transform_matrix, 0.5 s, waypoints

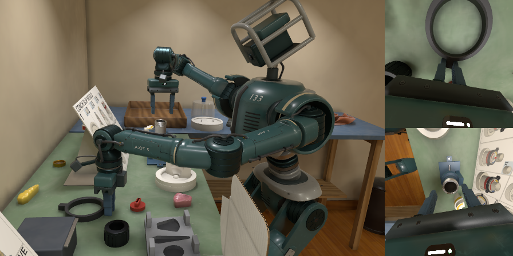R 354 -222 208, 0 0 -100, 100 -5 0, 60. L 592 122 14, 0 -1 -100, -38 -92 0, 15. Base. Camera 670 922 482, -35 -90 -27, -94 35 5
right matrix: 0.047 0.999 0.002 0.354 0.999 -0.047 0.005 -0.222 0.005 0.001 -1.000 0.208; gripper: 0.060
left matrix: 0.923 -0.384 0.004 0.592 -0.384 -0.923 -0.006 0.122 0.006 0.004 -1.000 0.014; gripper: 0.015
base: 0.000 0.000 0.000

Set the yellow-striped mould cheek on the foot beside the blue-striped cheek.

right matrix: 0.530 0.848 0.002 0.366 0.848 -0.530 -0.004 -0.329 -0.002 0.004 -1.000 0.175
left matrix: 0.924 -0.383 0.005 0.592 -0.383 -0.924 -0.005 0.122 0.007 0.003 -1.000 0.027; gripper: 0.000
